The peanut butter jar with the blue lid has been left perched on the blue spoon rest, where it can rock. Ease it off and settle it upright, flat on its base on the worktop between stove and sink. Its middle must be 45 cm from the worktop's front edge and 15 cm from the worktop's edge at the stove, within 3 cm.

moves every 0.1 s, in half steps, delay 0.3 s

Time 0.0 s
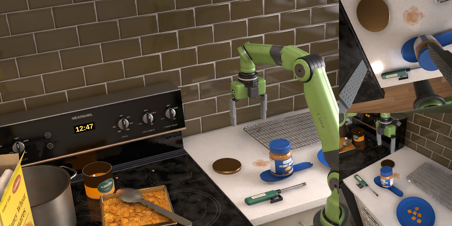C523 R554680634500600500594500535104

hold
R507504497503500501500
R518508491507500501500
R533516480512498504500
R547524472519498505500
R561530465524500506500
R574534459528500506500
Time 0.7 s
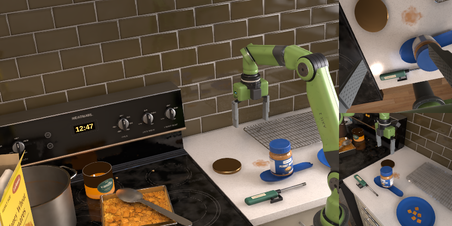C523 R558682632499600505594500535104

R574532459528502506500
R569530462527504502500
R553524470522504500500
R539516480515502500500
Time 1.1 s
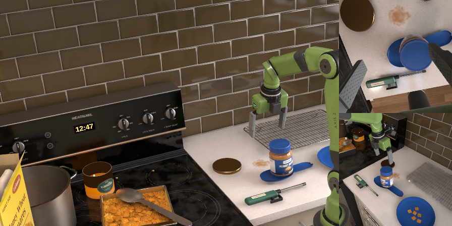C523 R572689624494597524594497535104

R522508489508502499500
R509504494
hold
hold
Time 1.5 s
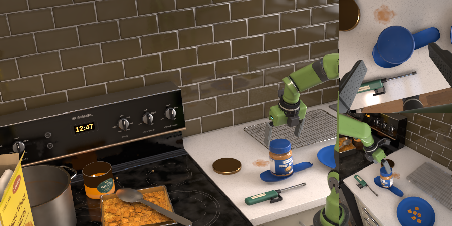C523 R581693619494593536595494532104

R499502503
R500512504
R499524509
R498544516
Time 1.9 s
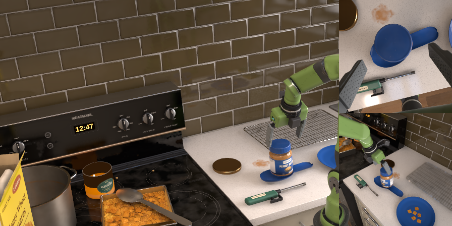C523 R581693619495593536595493532104

R496558523502500499500
R496566527504498499500
R496568527
R496558523503500501500
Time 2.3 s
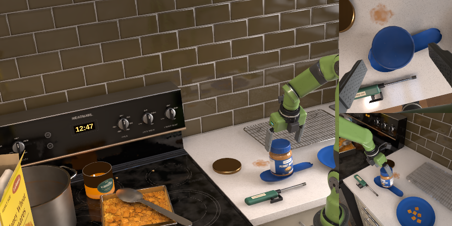C523 R581701623495593536594493532104

R496544517503500501488
R496532512
R497522510
R500512504
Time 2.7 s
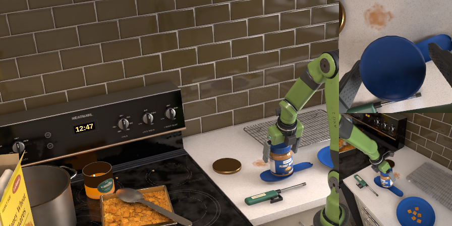C523 R580714628495592538594492532104

hold
hold
R500498500500500500460
R500500500500500500460
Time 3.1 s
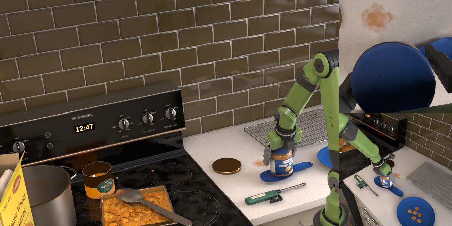C523 R579717629495592538594492533092

R500500500500502500460
R500500500500500500460
R500500500500500500490
R500500500500500500490
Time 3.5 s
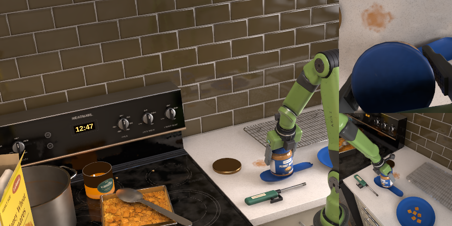C523 R579717629495592538594492532077

R500498500500500500490
R500490500
R501478502
R496460506498500505500
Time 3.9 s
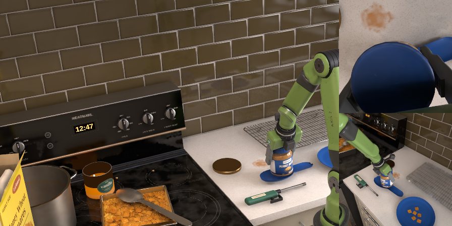C523 R579717629495592538594492532077

R491450506496500510500
R488448507498498512500
R490460508499498509500
R494476507
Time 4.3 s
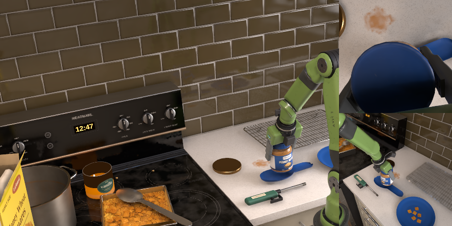C523 R579710630492593536595496532077

hold
R500496500500500500500
hold
hold
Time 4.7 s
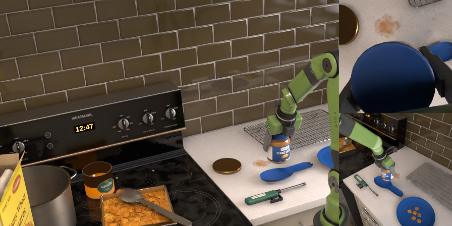C523 R577705631488593536594500533077

R491498510
R482498525500498500500
R468496543500494500500
R457496558500494500500
R445496572500494500500
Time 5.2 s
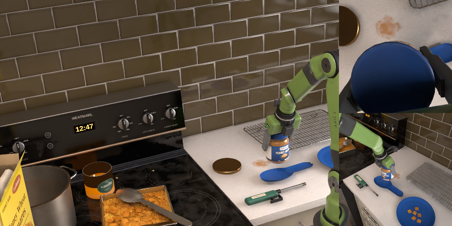C523 R575705633487593535594500534077

R440496580501492502500
R437496584501492502500
R435496586503494501500
R437496584503496501500
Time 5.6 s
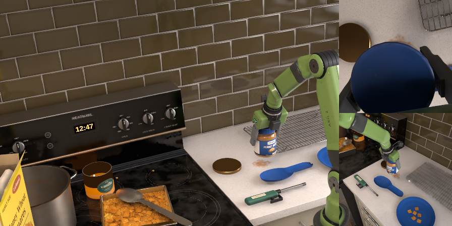C523 R565706648486593534592500538077

R438496583501496502500
R437496585500494500500
R437498585
R442516577503496501500
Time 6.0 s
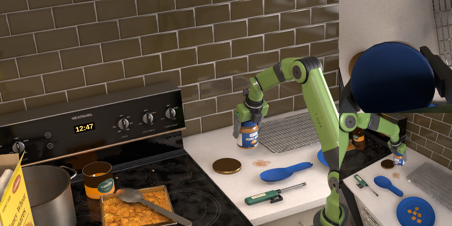C523 R551706665484593533591501542077

R452536564
R470546542
R485544521
R497532508
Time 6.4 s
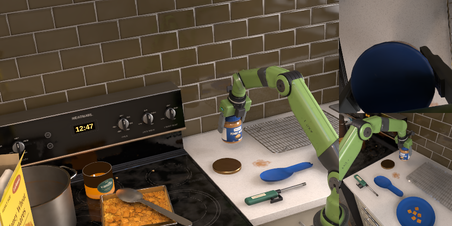C523 R540710681483593533590501544077

R500522500
R500514500
R500514500
R500506500
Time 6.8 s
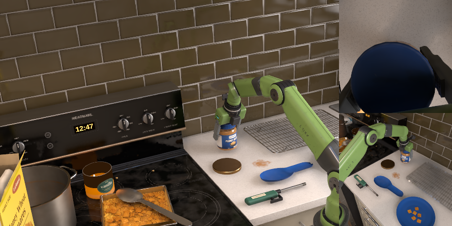C523 R538719684483593533590501544077

hold
hold
R502506499500500500527
hold
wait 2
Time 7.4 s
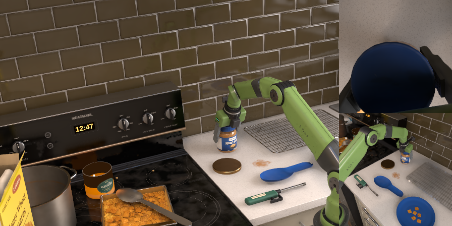C523 R537720684483593534590501544077

R500500500
hold
R501492497
R503478492
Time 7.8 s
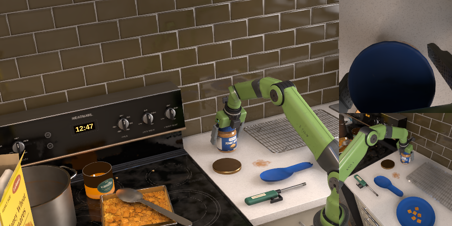C523 R538721684483593534590501544104

R509456484
R512432476
R516414470
R518402465
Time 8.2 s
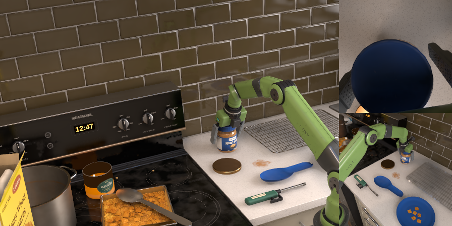C523 R538718683483593534590501544104

R520402464
R517410467
R513426473
R510448481
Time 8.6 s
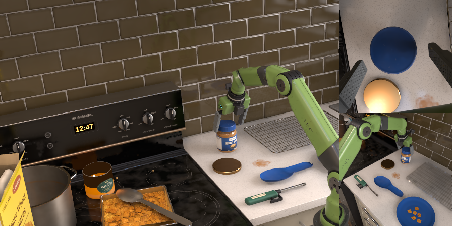C523 R542699676482592534590501544104

R506472489
R502488495
hold
hold
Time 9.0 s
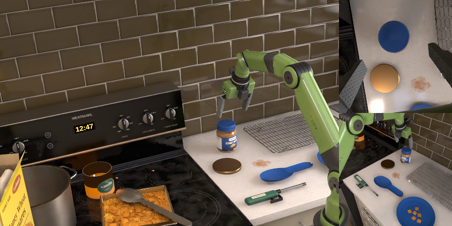C523 R544685671483592534590501544104

hold
R500500500
hold
hold
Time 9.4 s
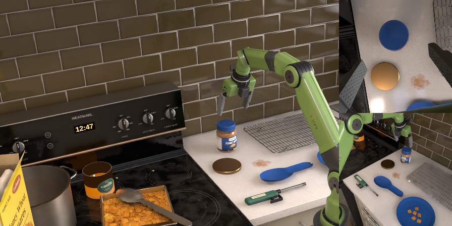C523 R544684671483593534590501544104

hold
hold
hold
hold
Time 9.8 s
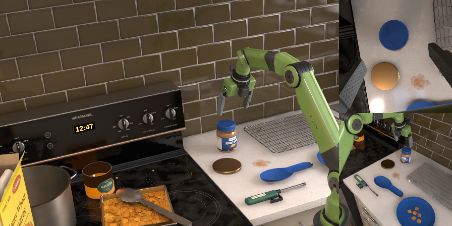C523 R544684671483593534590501544104

hold
hold
hold
hold
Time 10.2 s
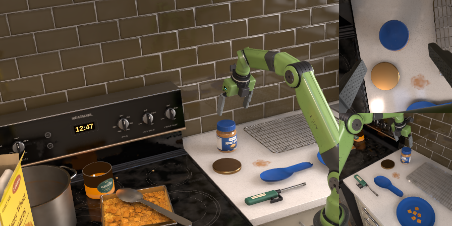C523 R544684671483593534590501544104

done
